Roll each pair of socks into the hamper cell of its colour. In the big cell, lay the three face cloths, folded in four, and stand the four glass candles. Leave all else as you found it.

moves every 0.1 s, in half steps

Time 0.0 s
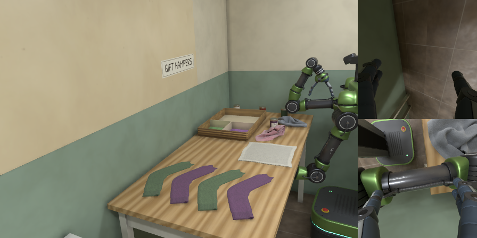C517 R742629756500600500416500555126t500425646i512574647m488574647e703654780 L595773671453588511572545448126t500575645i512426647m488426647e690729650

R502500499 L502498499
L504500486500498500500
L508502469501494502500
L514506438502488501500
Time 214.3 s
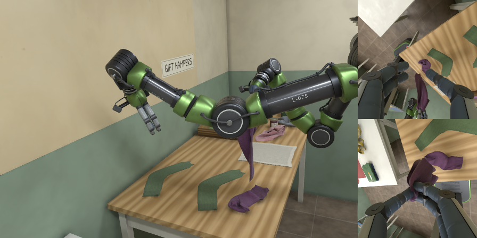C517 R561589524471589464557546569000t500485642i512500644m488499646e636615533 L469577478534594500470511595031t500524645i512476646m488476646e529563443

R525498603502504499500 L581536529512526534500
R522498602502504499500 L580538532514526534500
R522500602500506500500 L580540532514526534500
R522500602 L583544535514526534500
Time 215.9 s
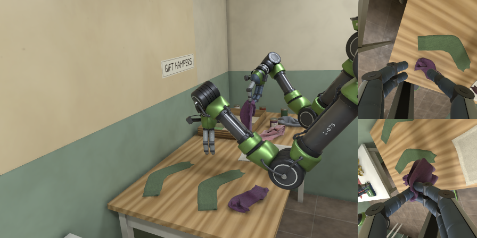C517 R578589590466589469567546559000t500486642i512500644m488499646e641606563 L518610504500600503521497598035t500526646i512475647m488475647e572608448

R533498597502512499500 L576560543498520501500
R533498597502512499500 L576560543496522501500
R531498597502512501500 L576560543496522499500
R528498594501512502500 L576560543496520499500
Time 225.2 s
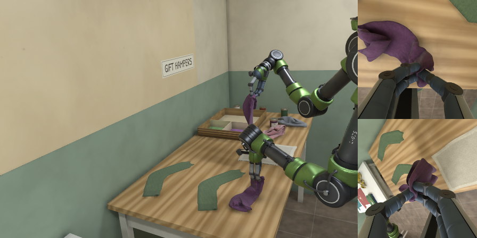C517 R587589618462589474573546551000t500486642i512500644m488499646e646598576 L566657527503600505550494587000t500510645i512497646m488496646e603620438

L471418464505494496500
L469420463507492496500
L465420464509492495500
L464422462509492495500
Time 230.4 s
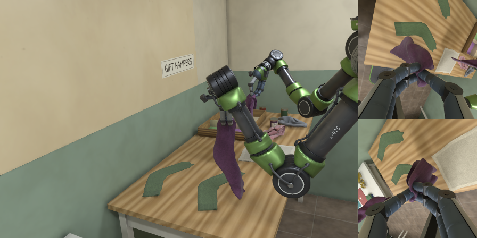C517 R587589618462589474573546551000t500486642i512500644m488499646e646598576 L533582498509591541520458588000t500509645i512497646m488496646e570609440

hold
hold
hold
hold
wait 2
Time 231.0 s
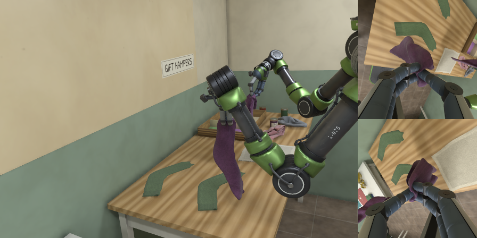C517 R587589618462589474573546551000t500486642i512500644m488499646e646598576 L533582498509591541520458588000t500509645i512497646m488496646e570609440

hold
hold
L501508498
L502522499498500501500
L504538501496502501500
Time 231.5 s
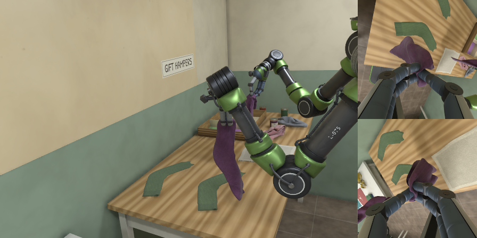C517 R587589618462589474573546551000t500486642i512500644m488499646e646598576 L533584498509591541521458589000t500509645i512497646m488496646e571610439

L505552503494504502500
L505560505494504502500
L507564509494504502500
L509562516492506502500
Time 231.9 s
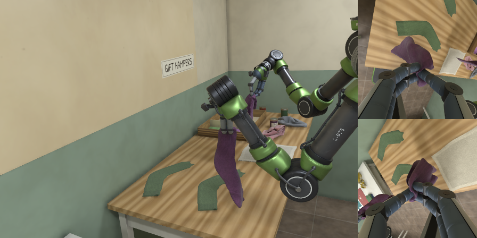C517 R587589618462589474573546551000t500486642i512500644m488499646e646598576 L533593499509592538523461589000t500509645i512497646m488496646e576613438

L509558526492508502500
L512552536490510503500
L514548542490510503500
L517546545491510505500
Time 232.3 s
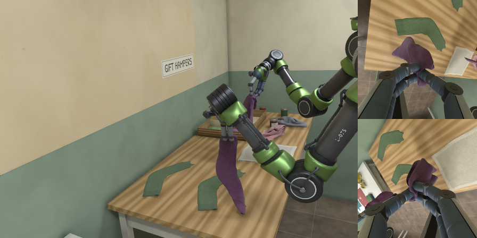C517 R587589618462589474573546551000t500486642i512500644m488499646e646598576 L535602504510594532527466590000t500509645i512497646m488496646e580614440

L517544545491510505500
L517544545491510505500
L517542547490510503500
L517542547490510503500
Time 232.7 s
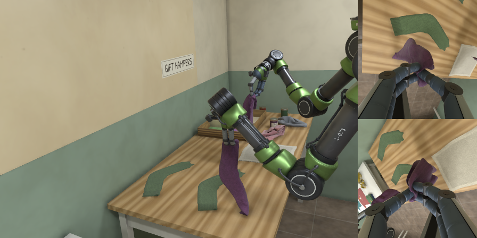C517 R587589618462589474573546551000t500486642i512500644m488499646e646598576 L537609512510596527533472590000t500509645i512497646m488496646e582614443

L519542547492510502500
L521542546493510504500
L523542545493512504500
L523542544491514505500
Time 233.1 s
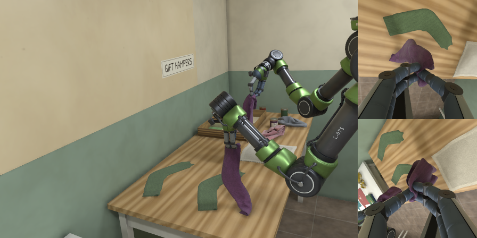C517 R587589618462589474573546551000t500486642i512500644m488499646e646598576 L541616520509597521539477589000t500509645i512497646m488496646e584614446

L525544543491514505500
L525544543491514507500
L526544542493514506500
L528542542493514506500
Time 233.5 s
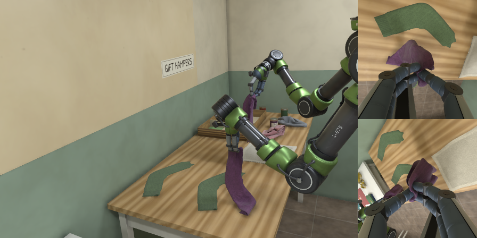C517 R587589618462589474573546551000t500486642i512500644m488499646e646598576 L544623527508598516546482587000t500509645i512497646m488496646e585613449

L528542540493514504500
L528544540493514504500
L530544539493516504500
L533544536493516504500
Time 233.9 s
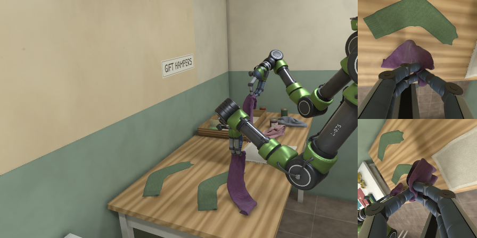C517 R587589618462589474573546551000t500486642i512500644m488499646e646598576 L549630534507599511553487584000t500509645i512497646m488496646e587613453

L534544534493516504500
L538544531495516505500
L539546528495516505500
L541546528495516505500
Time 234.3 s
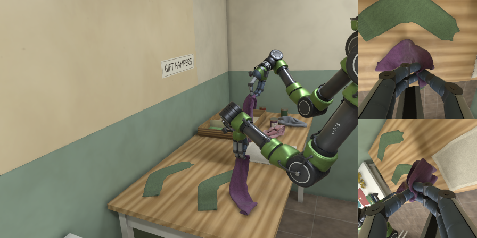C517 R587589618462589474573546551000t500486642i512500644m488499646e646598576 L554638539505600507561492579000t500509645i512497646m488496646e589612455

L541546526495516505500
L542546525495514505500
L542546525495516504500
L542546524495516504500
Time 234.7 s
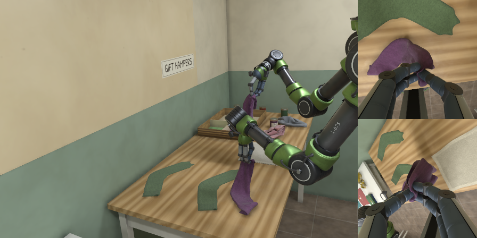C517 R587589618462589474573546551000t500486642i512500644m488499646e646598576 L561646543503600503568496574000t500509645i512497646m488496646e592612457

L542544524497516503500
L544544523497516505500
L546544522497516505500
L546544522499514502500
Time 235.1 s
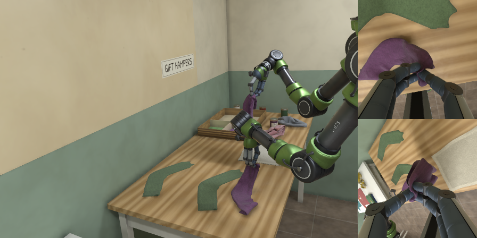C517 R587589618462589474573546551000t500486642i512500644m488499646e646598576 L568653548500600501574499567000t500509645i512497646m488496646e594612460

L545544521498512501500
L547544518500512500500
L546544516500512500500
L548544516500512500500
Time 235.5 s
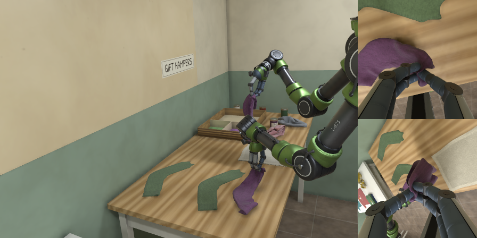C517 R587589618462589474573546551000t500486642i512500644m488499646e646598576 L575660551500600500578500562000t500509645i512497646m488496646e596611461

L547544518500512500500
L549544518502512499500
L547544518502512499500
L547546518502510499500
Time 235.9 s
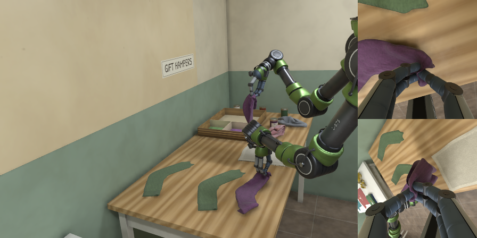C517 R587589618462589474573546551000t500486642i512500644m488499646e646598576 L582668554500600500582500557000t500509645i512497646m488496646e598611463

L543544519500508500500
L536538517
L529530513501504502500
L519520507
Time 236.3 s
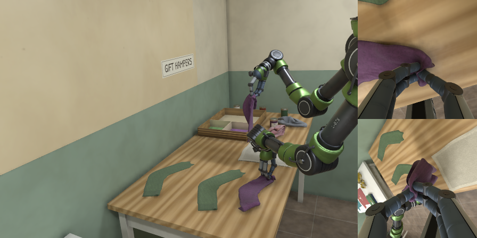C517 R587589618462589474573546551000t500486642i512500644m488499646e646598576 L588674557500600499584500554000t500509645i512497646m488496646e600610466

hold
L504502499502500499500
hold
hold
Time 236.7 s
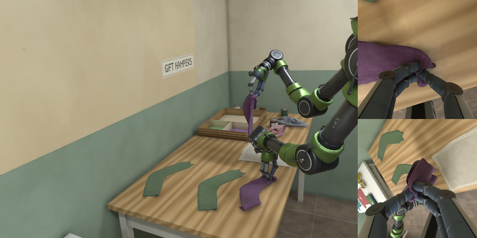C517 R587589618462589474573546551000t500486642i512500644m488499646e645598576 L590676558500600500585500553000t500509645i512497646m488496646e600610466

hold
hold
L499500498501500498500t500481489i500513492m500514492
L499502498504500493500t500498497i500496498m500497498
L497500497507500490500t500518500i500482500m500478500
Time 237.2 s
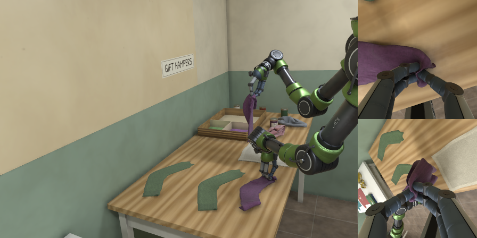C517 R587589618462589474573546551000t500486642i512500644m488499646e646598576 L589676558502600501585498553000t500509643i512494645m488494645e600610466

L499498496509500487500t500525502i500476501m500472501
L499498496510500485500t500525502i500475501m500474501
L501498498510500485500t500513501m500486500
L504498499510500485500t500504500m500495500
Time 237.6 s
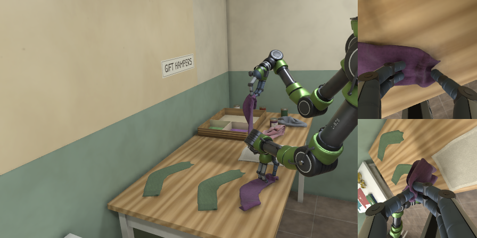C517 R587589618462589474573546551000t500486642i512500644m488499646e646598576 L589676558510599506584488553049t500535646i512469646m488467646e598610464

L504496501509500487500i500497500
L506496500507500488500
L506496500507500490500
L506496500507500490500
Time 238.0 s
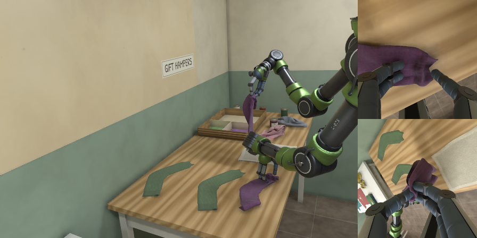C517 R587589618462589474573546551000t500486642i512500644m488499646e646598576 L590675559516598510583481552050t500535646i512467646m488467647e597610464

L506496500507500490500
L506496500506500490500
L507496502504500493500
L507496502
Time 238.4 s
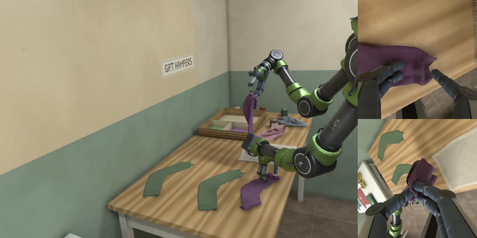C517 R587589618462589474573546551000t500486642i512500644m488499646e646598576 L591675559521597513582475552050t500535646i512467646m488467647e597611463

L507496502
L509496502
L509496502
L509496502
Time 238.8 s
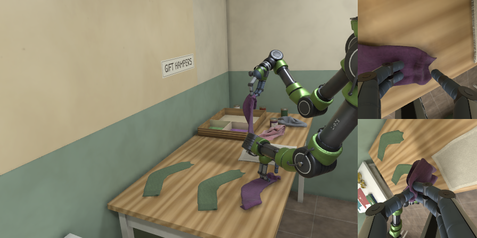C517 R587589618462589474573546551000t500486642i512500644m488499646e646598576 L593675560522597513582475552051t500535646i512467646m488467647e597610464

L507496502
L507496502
L507496502
L507496502
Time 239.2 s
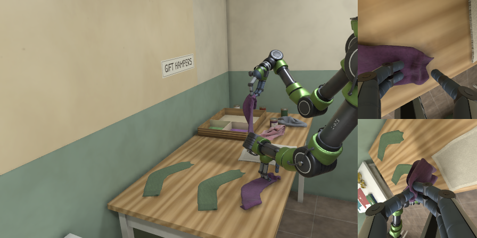C517 R587589618462589474573546551000t500486642i512500644m488499646e646598576 L594674561522597513582475552050t500535646i512467646m488467647e597610464

hold
L504498499
hold
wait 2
L501482498t500504500i500495500m500496500
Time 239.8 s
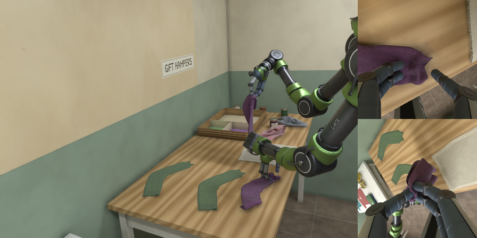C517 R587589618462589474573546551000t500486642i512500644m488499646e646598576 L594674561522597513582474552050t500535646i512467646m488467647e598610464

L499462498t500512500i500487500m500487500
L497436497t500520500i500479500m500479500
L492418494t500525500i500476500m500475500
L475412486499494502500i500481500m500481500
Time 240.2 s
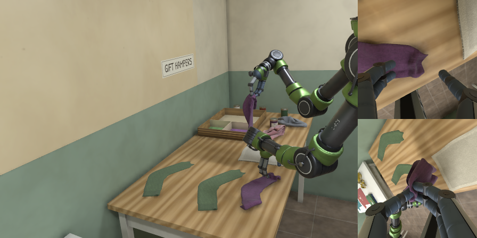C517 R587589618462589474573546551000t500486642i512500644m488499646e646598576 L594666561522597514582474552089t500554646i512448647m488448647e598611463

L457416479497488503500
L438424472493482506500
L429432468492478508500
L422438466492476508500
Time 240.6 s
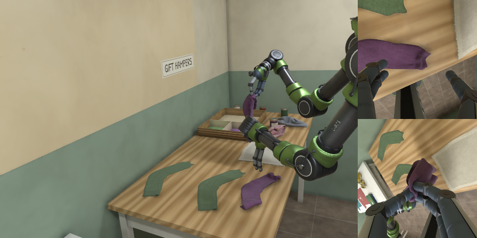C517 R587589618462589474573546551000t500486642i512500644m488499646e646598576 L585654557518598513578478559109t500563646i512437647m488437647e596612461

L421442464492476508500
L419444463492476508500
L419444463492476508500
L419444463491476511500
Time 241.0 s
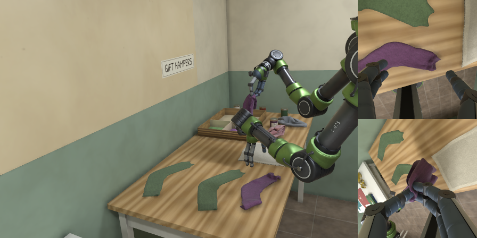C517 R587589618462589474573546551000t500486642i512500644m488499646e646598576 L572645552512599511570484569109t500563646i512437647m488437647e593612459

L419444463491476511500
L421442462493474512500
L422440460496472514500
L425440457498472515500
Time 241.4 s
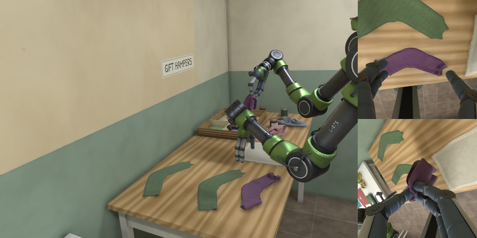C517 R587589618462589474573546551000t500486642i512500644m488499646e646598576 L559636547504600508561491579109t500563646i512437647m488437647e590611459

L427438454500470516500
L429438453501470518500
L429438453502468520500
L429438453502468520500
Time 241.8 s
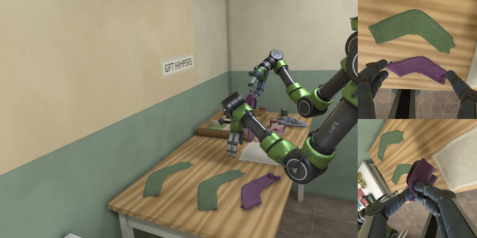C517 R587589618462589474573546551000t500486642i512500644m488499646e646598576 L547626540494599508547496588109t500563646i512437647m488437647e587611457

L431440455502470520500
L441446460501474518500
L453456467500480515500
L471472479501486510500
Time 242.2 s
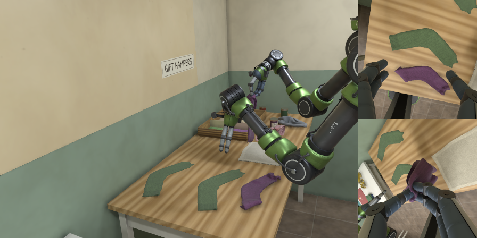C517 R587589618462589474573546551000t500486642i512500644m488499646e646598576 L536618534483598507534499594109t500563646i512437647m488437647e585611457

hold
hold
hold
L501498496
hold
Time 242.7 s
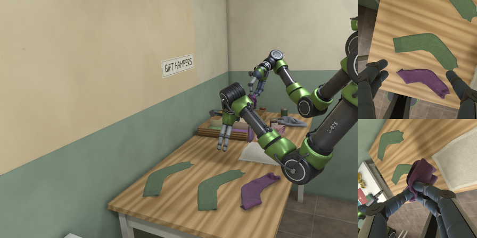C517 R587589618462589474573546551000t500486642i512500644m488499646e646598576 L534616533480598507531500595109t500563646i512437647m488437647e585610457

L503500497t500496500i500504500m500503500
L509504502499502498500t500489500i500512500m500510500
L516512506497506497500t500489500m500510500
L528520511497510497500t500489500i500512500m500510500
L538528516496514495500t500489500i500512500m500510500
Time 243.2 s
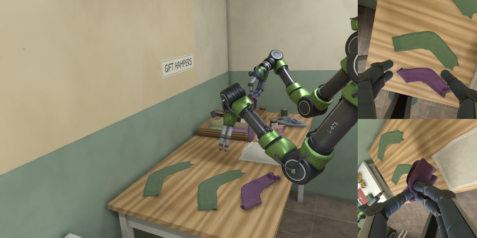C517 R587589618462589474573546551000t500486642i512500644m488499646e646598576 L536618534481598506533501594087t500552646i512449647m488447647e586611457

L547534520496516495500t500489500i500512500m500510500
L550536521496516493500t500489500i500512500m500511500
L550536521496516493500t500489500i500512500m500511500
L550536521498518492500t500488500i500512500m500511500
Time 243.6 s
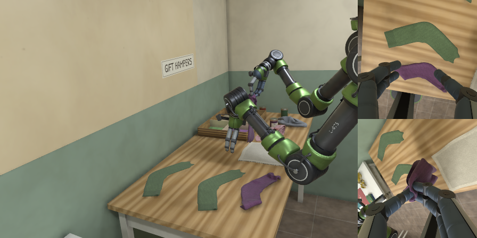C517 R587589618462589474573546551000t500486642i512500644m488499646e646598576 L544623537485599505541502591060t500539646i512463647m488460647e588611457

L550536521498518492500t500488500i500511500m500512500
L550536521498518492500t500494500i500505500m500512500
L550536521496518493500t500495500i500504500m500506500
L550536523496518493500t500497499m500502499
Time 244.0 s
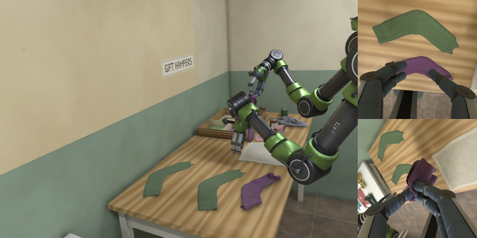C517 R587589618462589474573546551000t500486642i512500644m488499646e646598576 L552629541489599505550501587039t500528646i512473647m488472647e591612457

L550536523496516495500t500494499i500505499m500503499
L550536523496516495500t500499500i500501500m500502500
L550538521498516492500t500501500
L550538521498518492500
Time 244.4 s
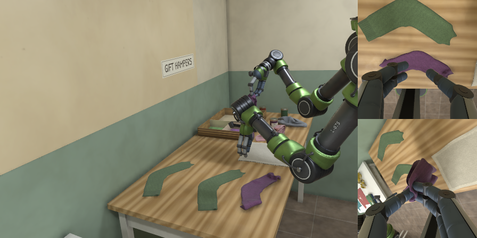C517 R587589618462589474573546551000t500486642i512500644m488499646e646598576 L560636545493600503558502582034t500525645i512475647m488474647e593612459

L548538522496518493500
L548538522496518493500
L547538520496520493500
L549538519496520493500
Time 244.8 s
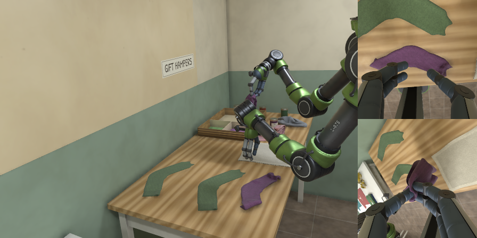C517 R587589618462589474573546551000t500486642i512500644m488499646e646598576 L567642549497600501566501575035t500527645i512475647m488474647e594611461

L547540520498518494500
L547542518499514496500
L547544518499512498500
L544544515500512500500
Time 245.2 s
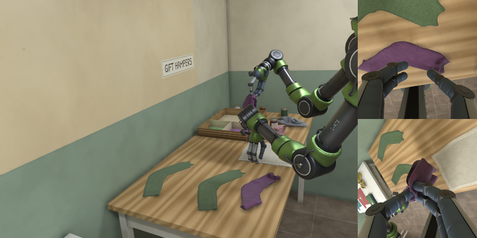C517 R587589618462589474573546551000t500486642i512500644m488499646e646598576 L575649552500600500572500569035t500527645i512475647m488474647e596611462

L544546515502512499500
L541548513502512499500
L541550513502512499500
L541550513500512500500
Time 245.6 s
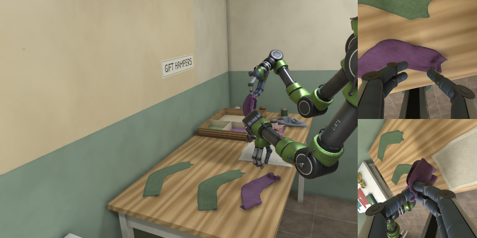C517 R587589618462589474573546551000t500486642i512500644m488499646e646598576 L582657555500600500577500564035t500527645i512475647m488474647e598611463

L541550511500512500500
L541550511500514500500
L536552511500512500500
L534554509500510500500
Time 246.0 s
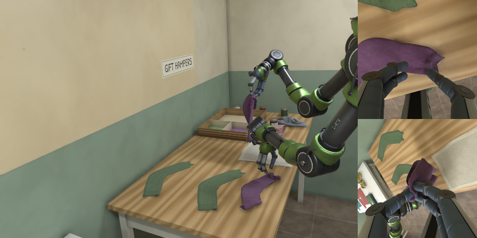C517 R587589618462589474573546551000t500486642i512500644m488499646e646598576 L588665557500600499581500559035t500527645i512475647m488474647e600611464

L525558508502506499500
L518558503502504499500
L508552500
L505542496
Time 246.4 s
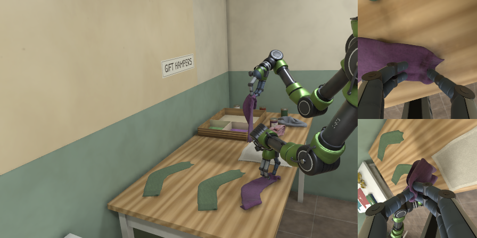C517 R587589618462589474573546551000t500486642i512500644m488499646e646598576 L591674558500600500583500556035t500527645i512475647m488474647e601610466

L501526498
hold
L501504498
hold
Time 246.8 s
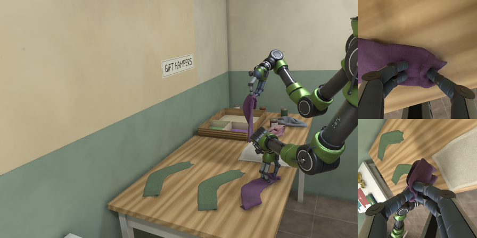C517 R587589618462589474573546551000t500486642i512500644m488499646e645598576 L591677558500600500583500556035t500526645i512475647m488474647e601610466

hold
Lt500497501i500504500m500505500
Lt500496501i500505500
Lt500496500i500505500m500506500
Lt500494500i500505500m500506500
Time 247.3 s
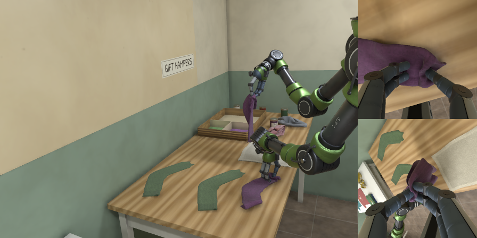C517 R587589618462589474573546551000t500486642i512500644m488499646e646598576 L591677559500600500583500556028t500524646i512479647m488478647e601610466

Lt500494500i500505500m500505500
Li500505500m500505500
Lt500495500i500505500m500505500
Lt500495500i500505500m500505500
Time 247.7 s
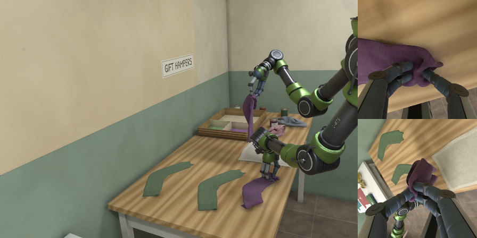C517 R587589618462589474573546551000t500486642i512500644m488499646e645598576 L591677559500600500583499556017t500518646i512484647m488484647e601610466

Lt500495500i500505500m500505500
Lt500495500i500505500m500505500
Lt500495500i500505500m500505500
Lt500495500i500505500m500505500
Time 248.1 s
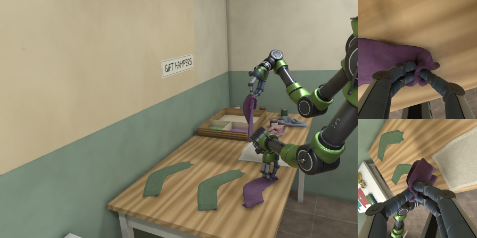C517 R587589618462589474573546551000t500486642i512500644m488499646e645598576 L591677559500600500583500556006t500512645i512489647m488489647e601610466

Lt500495500i500505500m500506500
Lt500499500i500506500m500506500
Li500506499m500507499
Lt500500499i500507499m500503499
Li500507499
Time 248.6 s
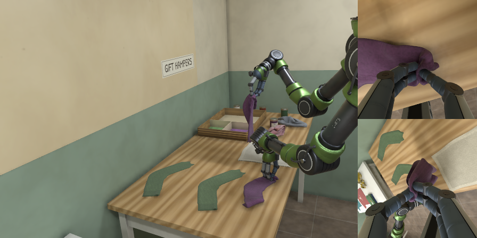C517 R587589618462589474573546551000t500486642i512500644m488499646e645598576 L591677559500600500583500556003t500513646i512494648m488493647e601610466

Lt500489495i500508496m500509496
Lt500480491i500514493m500516493
Lt500474486i500519489m500521489
Lm500519490
Li500519490
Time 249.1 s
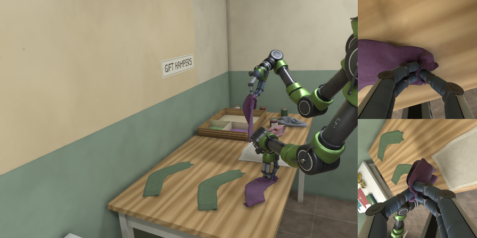C517 R587589618462589474573546551000t500486642i512500644m488499646e645598576 L591677559500600500583500556000t500511645i512495647m488495646e601610466

hold
hold
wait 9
L495492489
L489476482499498498500
